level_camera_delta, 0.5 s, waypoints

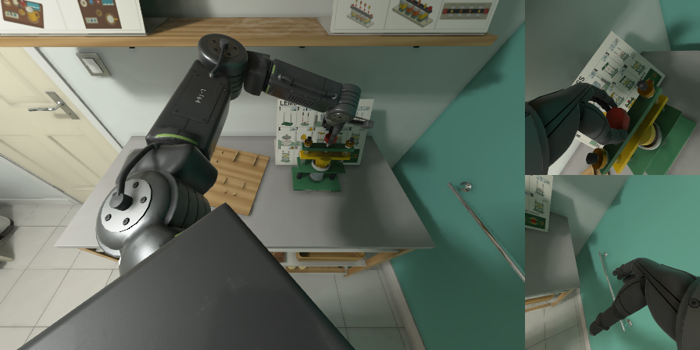R 500 258 66, 0 100 0, 74 0 67, 81, tips 13 -10 103, 18 89 104, 3 90 105, -11 90 102, -24 88 86. L 243 408 487, -1 100 -1, -36 -1 -93, 37, tips 13 -14 105, 19 -63 105, 5 -64 105, -8 -34 51, -17 -33 47. Base. Head 48 52. Camera 663, 0 79 61, 100 0 0

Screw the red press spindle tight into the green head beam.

R499500501500500500500 L499500500499628500485t502486498i500505499m500505499r499499497l500500497 B500500500
